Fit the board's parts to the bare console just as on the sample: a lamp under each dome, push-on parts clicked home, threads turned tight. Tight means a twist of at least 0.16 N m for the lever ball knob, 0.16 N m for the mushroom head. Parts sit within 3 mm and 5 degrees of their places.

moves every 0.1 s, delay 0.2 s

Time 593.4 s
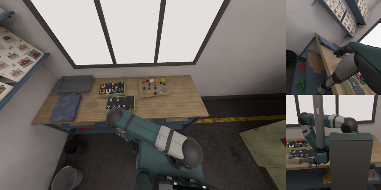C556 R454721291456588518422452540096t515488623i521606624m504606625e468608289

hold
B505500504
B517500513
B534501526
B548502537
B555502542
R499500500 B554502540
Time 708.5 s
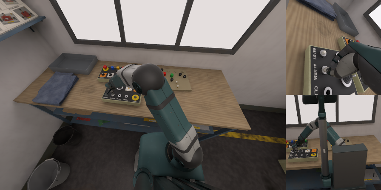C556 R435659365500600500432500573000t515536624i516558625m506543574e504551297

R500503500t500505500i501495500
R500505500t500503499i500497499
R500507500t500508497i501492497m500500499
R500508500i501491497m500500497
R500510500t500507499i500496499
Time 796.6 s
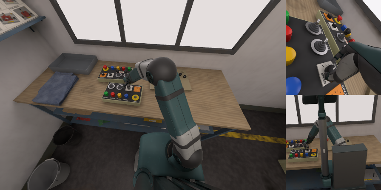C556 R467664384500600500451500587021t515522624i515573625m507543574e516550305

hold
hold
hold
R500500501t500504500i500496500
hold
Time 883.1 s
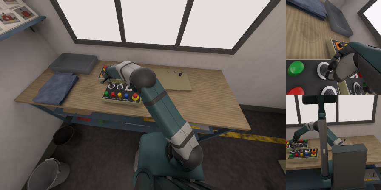C556 R428653387500600501436499577022t516523625i516576626m506543574e501561306

R486501504499499499500i500490499
R483501503i501492499
R492500501500499500500i501494499
Ri500501500
hold
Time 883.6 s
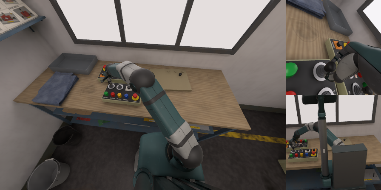C556 R427653389500600500436500577020t515522624i515570625m506543574e500564308

R499500498i500503501
R500500488500499500500
R501499480500498500500
R504499491500499500500
R508500508500501500500i500496499
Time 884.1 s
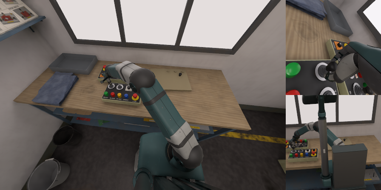C556 R426653385500600500435500576023t515521624i515576626m506543574e500561306

R515501513500503500500i500494499
R519500512500504500500i499493499
R504500518i500491499
R486500525i500491499
R481502513500499500500i500498500
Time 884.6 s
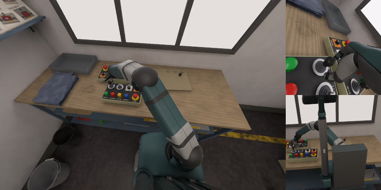C556 R431653389499600501438499578023t515521624i515575626m506543574e502561307

R486501494500498500500i500502500
R485499486500497500500t503504500
R482500488500497500500t506505500
R497500483t507508500
R515500475t506511499
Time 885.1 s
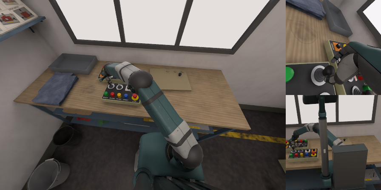C556 R422653391500600500435500576029t512514625i515572625m506543574e497568309

R521499487t502505499
R515499506500502500500t499500500
R516501515499504500500t498498500i499497500
R520501513499504500500i498495500
R506500518
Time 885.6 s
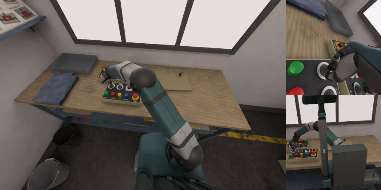C556 R429653387500600500437499577022t516523624i516577626m506543574e501561306

R485501525i500492499
R480501514500499500500i500497499
R486501494500498500500i501500500
R485498486501497501500i500501500
R482500488501497500500t506505500
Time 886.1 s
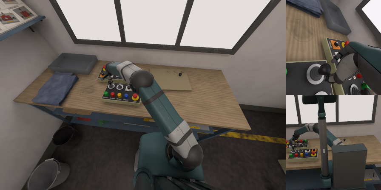C556 R426654394500600500437500578025t511517624i515571625m506543574e499568310

R496500482500498500500t507508500
R515500475t506511500
R521499487500501500500t501505500
R516499507500502500500t499500500
R516501515500503500500t498498500
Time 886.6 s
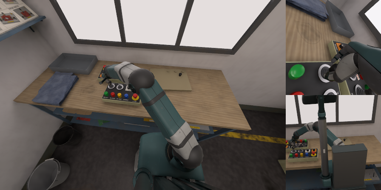C556 R426653385500600500435499576021t517524624i516575626m506543574e499561306

R520501513500504500500i499496500
R506500518i499494500
R486500525i500492499
R480501514500499500500i500497500
R486501494500498500500i501500500
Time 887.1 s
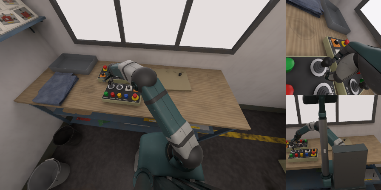C556 R429653392500600500438499578021t515522624i515573626m506543574e501563308

R485499486500497500500i500501500
R482500488500497500500t506505500
R496501482t507508500
R515500475t506511499
R521499487500501501500t502505499
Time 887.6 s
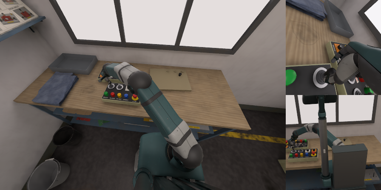C556 R422654388500600500435500576024t515519625i515572625m506543574e498566308

R516499507500502500500t499500500
R516501515500503500500
R520500513500504500500t498498500i499495499
R506499518t499499500i499493499
R485500525i500492499
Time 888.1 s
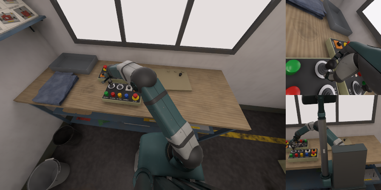C556 R430654388499600501437499578023t516522624i515578626m506543574e501561306

R480502513499499499500i500497500
R486501494500498500500i500500501
R485499486501497501500t503504500
R482500488501497500500t507504500i500501500
R496501482500498500500t509507500
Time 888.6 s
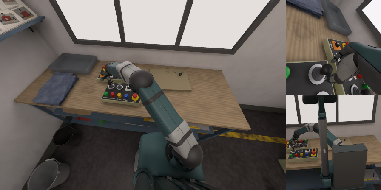C556 R424654392500600500436500577027t509516624i515572626m506543574e497568309

R514500475t508511500
R521498487500501500500t502505500
R516499507500503500500t499500500
R516501515t498498500
R520500513500504500500i499496500
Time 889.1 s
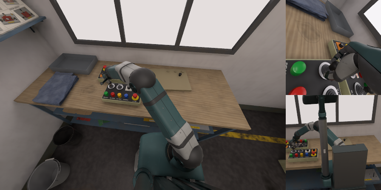C556 R427654386500600501435499576021t517523625i516575626m506543574e500562306

R507499519t499499500i499494499
R486500526i500492499
R480502513500499499500i500497500
R486501493500497500500i500500501
R485498486500497500500t503504500i500501500
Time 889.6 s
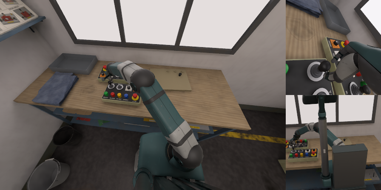C556 R427654395500600500438500578023t515519625i515571625m506543574e500566310

R482500488500497500500t506505500
R496501482t507508499
R515500475t506511499
R521498487500501501500t502505499
R516499507500503500500t499500500
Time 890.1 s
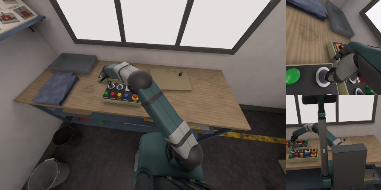C556 R425654386500600500434500575021t516522624i515572625m506543574e499563306

R516501515500504500500
R520500511t498498501i498496500
R507499507i499493499
R487500505499499500500i500491499
R483501503i501493499
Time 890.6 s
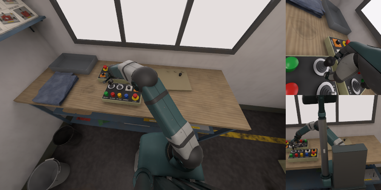C556 R430654389499600501437499578023t515521625i514576626m506543574e501562307

R491500501500499500500
Ri500501500
R501500500
R500501498
R500500487500498500500
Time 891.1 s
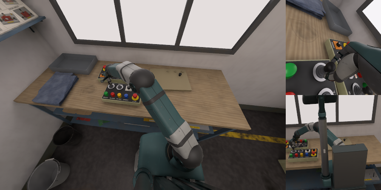C556 R426654390499600500436500577021t515521625i515571625m506543574e499565308

R500499479
R503498491
R508500507500502500500
R515500513500503500500i500495500
R520500513500503500500i499494500
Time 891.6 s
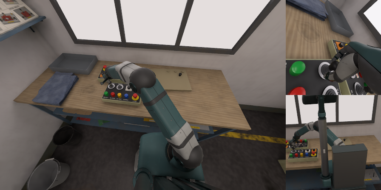C556 R427654386500600501435499576023t515521625i516576626m506543574e500561306

R505500519
R486500525499501500500i500491499
R481501513499499500500i500497499
R486501494500498500500i500501500
R485499487501497501500t503505499
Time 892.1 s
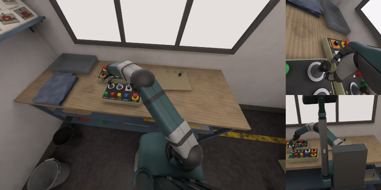C556 R427654394500600500438500578023t514519625i515570625m506543574e500566310

R482500489500497500500t507505499i500502500
R496500482500498500500t509508499
R514499475t509512499
R521498487500501501500t503506499
R516499507500503500500t499500500
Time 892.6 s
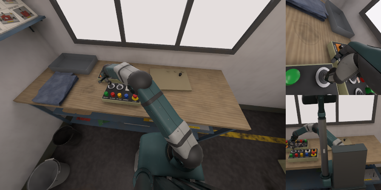C556 R425654386500600500434500575021t517522624i515572625m506543574e499563306

R516502515499503500500t497498501
R520501513500504500500
R507499519i499494500
R486500526i500492500
R480502513500499499500i500497500
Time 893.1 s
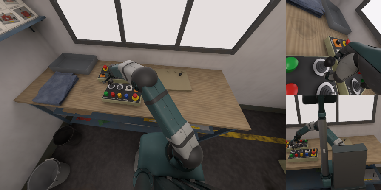C556 R430654391499600501438499578022t515521625i515574625m506543574e500563308

R486501493500497500500i500500499
R485498486500497500500i500501500
R482499490500497500500t507505500
R495501495500499500500t509508499
R513499496501502501500t509512499
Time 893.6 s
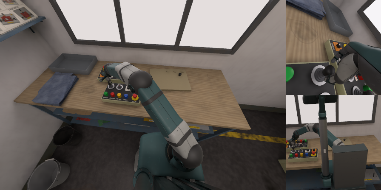C556 R422654391501600500435501576030t510513625i515572625m506543574e497569309

R518499497t505512499
R510499499t501508499
Rt498500500
Rt497497501
Rt497497501i500494500
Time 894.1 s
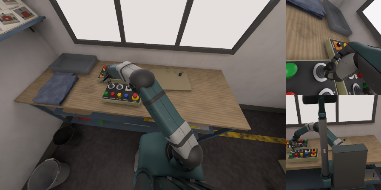C556 R426654390500600501436499577018t518525624i515572626m506543574e499565308

hold
Rt499500500i500494500
Ri500494500
Ri500496500
Rt500506499i500495499
Rt500510498i501491497m500500497
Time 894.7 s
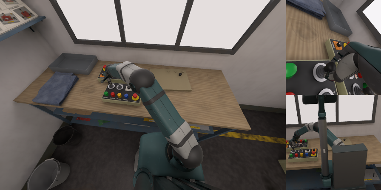C556 R426654390500600501436499577016t516523625i515566626m506543574e499565308

Rt501514497i502487496
Ri502487496m500500497
Rt501513497i502486496m500500497
Rm500500497
Rm500500497
Rm500500497
hold
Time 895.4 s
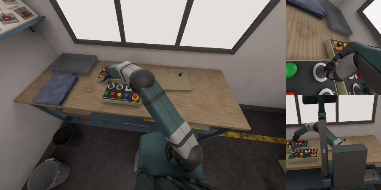C556 R426654390500600501436499577013t516526624i516565626m506544568e499565308

Rm500500497
hold
Rm500500497
hold
hold
Rm500501499
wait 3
Rt501507498i501493498m500500501
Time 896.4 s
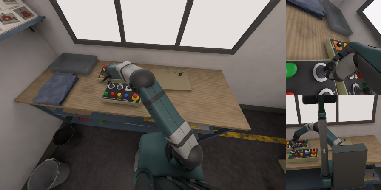C556 R426654390500600501436499577014t516526624i515565626m506545563e499565308

Rt500496500i500504500m500500502
Rt498495500i502505500m500499503
Rt492497500i507502500m500499503
Rt486502500i513498500m500500503
Rt484507500i515493500
Rt489509500i510492500
Rt499510500i502490499m500500501
Rt507513499i494487497
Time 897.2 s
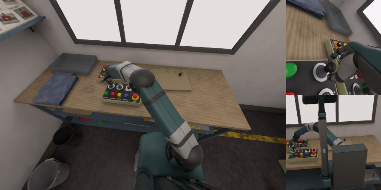C556 R426654390500600501436499577016t502524624i528566626m506544567e499565308

Rt511514499i492486496m500500501
Rt512509500i493490497m500500501
Rt512508499
Rt513508498i493490496
Rt514509497i493490495m500500501
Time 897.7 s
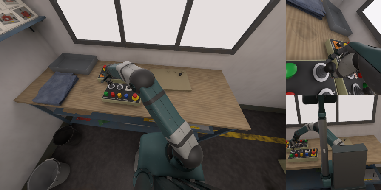C556 R426654390500600501436499577004t501532625i530559626m506544568e499565308

Rt515509497i492490495
Rt516510497i492490495
Rt517511497i492489496
Rt518512497
hold
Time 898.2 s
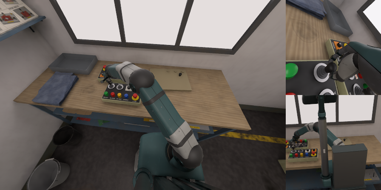C556 R426654389500600501436499577009t502529623i522562625m506544569e499565308

Rt514497501i497503500
Rt513495501i497506500
Rt509495501
Rt497497500i503503500
Rt488501500i511499500
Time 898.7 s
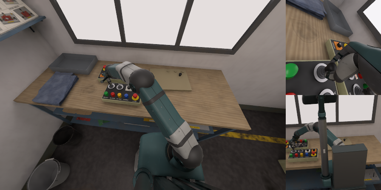C556 R426654390500600501436499577018t517523624i515568626m506544569e499565308

Rt483506500i516495500
Rt485508500i514492500
Rt494509500i506491499
Rt504512500i497488498
Rt510514498i492486496
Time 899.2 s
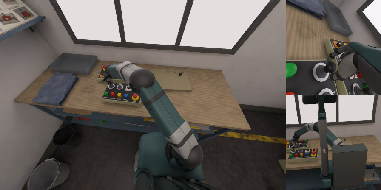C556 R426654390500600501436499577012t499527625i532563626m506544569e499565308

Rt512509500
Rt512508499
Rt512508499i493490496
Rt513509498i492490496
Rt514509497i491490495
Rt516509497i492490495
